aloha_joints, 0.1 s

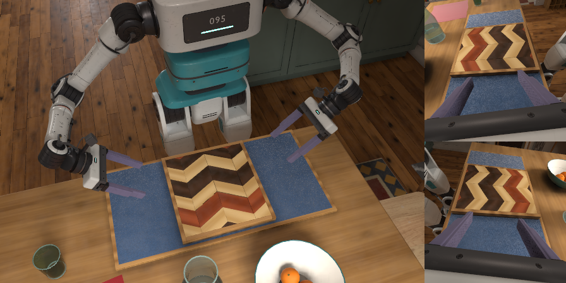R joints -6 47 19 97 -81 97 -79, 370 -333 136, 12 76 -64, 99 -16 0, 100. L joints 24 53 -34 108 -81 67 -60, 404 128 136, 2 -77 -64, -100 -2 0, 100. Torso joints 379. Base. Camera 1094 -352 1105, -62 22 -76, 34 94 -1
[0.423, 0.933, -0.599, 1.887, -1.405, 1.173, -1.055, 0.78, -0.103, 0.827, 0.335, 1.693, -1.418, 1.695, -1.384, 0.78, 0.379, 0.000, 0.000, 0.000]

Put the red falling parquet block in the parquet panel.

done
